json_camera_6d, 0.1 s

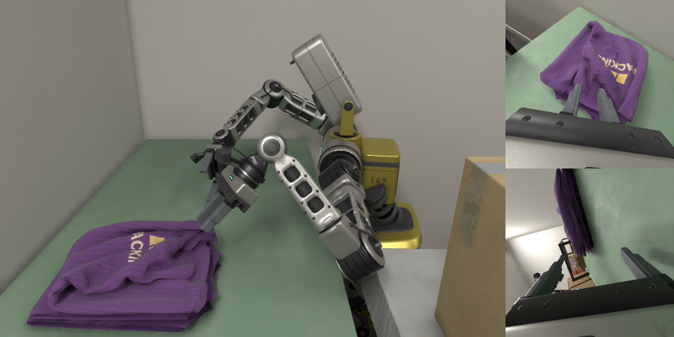R -134 46 1169, -19 67 -72, 9 74 67, 110. L -100 112 832, -67 74 5, -33 -35 88, 30. Base. Camera 1371, -2 -92 -38
{"right": {"position": [-0.134, 0.046, 1.169], "rotation": [-0.979, -0.063, 0.195, 0.086, 0.739, 0.669], "gripper": 0.110}, "left": {"position": [-0.100, 0.112, 0.832], "rotation": [-0.662, -0.574, -0.481, -0.328, -0.355, 0.875], "gripper": 0.030}, "base": [0.000, 0.000, 0.000]}

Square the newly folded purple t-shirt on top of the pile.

{"right": {"position": [-0.134, 0.046, 1.169], "rotation": [-0.979, -0.063, 0.195, 0.086, 0.739, 0.669], "gripper": 0.110}, "left": {"position": [-0.116, 0.119, 0.824], "rotation": [-0.721, -0.520, -0.458, -0.303, -0.358, 0.883], "gripper": 0.030}, "base": [0.000, 0.000, 0.000]}
